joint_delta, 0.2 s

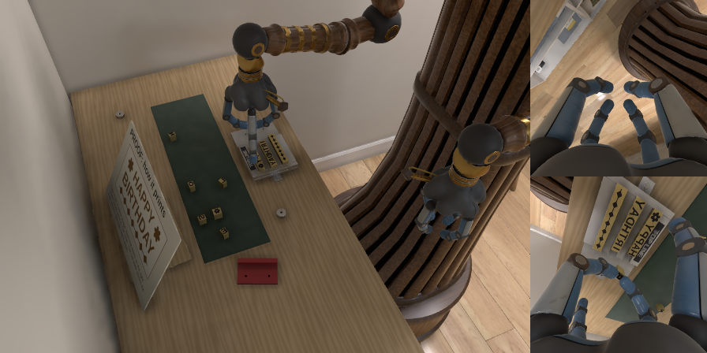R joints -23 -10 19 117 3 -107 27, 458 -231 890, 1 0 -100, 93 -37 1, 11, tips 0 -15 164, 116 0 177, 0 16 164, -116 0 176. L joints -5 -50 1 138 1 -87 94, 177 240 874, 0 0 -100, -1 -100 0, 34, tips 0 27 179, 27 0 179, 0 -27 178, -27 0 179. Torso joints 557. Base. Camera 826 638 1844, -27 -57 -78, -91 42 0

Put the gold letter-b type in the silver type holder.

R475475496498506521366489t500511491i500500499m499482485r500500500 L500500500500500500500501t500500500i500500500m500499500r500500499 B500500500
